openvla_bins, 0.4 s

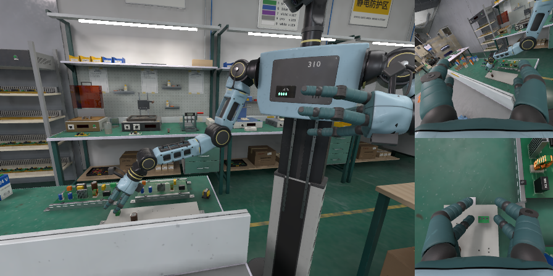R -361 253 745, -61 79 9, -19 -26 95, 35, tips 19 -26 131, 19 26 131, -19 26 132, -19 -26 131. L 204 -46 378, -82 -9 57, 54 24 81, 112, tips 19 66 131, 19 -66 131, -19 -66 131, -19 66 131. Base. Camera 500, 2 -97 -25

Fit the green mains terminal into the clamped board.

128 139 130 128 128 128 62 128 131 127 128 123 127 128 122 126 128 133 127 128 128 128 128 128 128 255 128 128 128 128 128 128 128 128 128 128 128 128 128 128 128
